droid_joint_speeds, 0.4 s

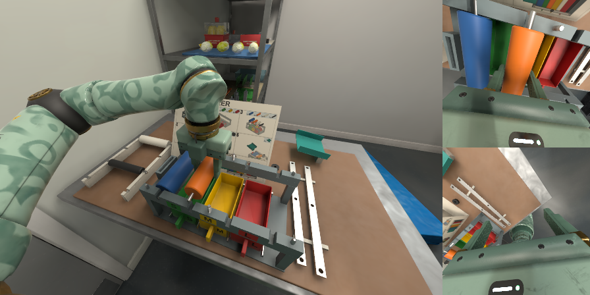R joints 151 58 -111 100 -112 135 -159, 454 -331 313, 0 0 -100, -50 -87 0, 110. L joints 109 39 -80 119 -123 125 34, 430 142 173, 0 0 -100, -5 -100 0, 45. Torso joints 235. Base. Head 18 39. Camera 193 26 460, 74 24 -63, 31 -95 0

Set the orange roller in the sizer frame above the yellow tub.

[0.00, 0.00, 0.00, 0.00, 0.00, 0.00, 0.00, 0.00, -0.14, 0.00, -0.05, 0.03, -0.06, -0.10, 0.04, 0.68, 0.000, 0.000, 0.000, 0.000, 0.00, 0.00]
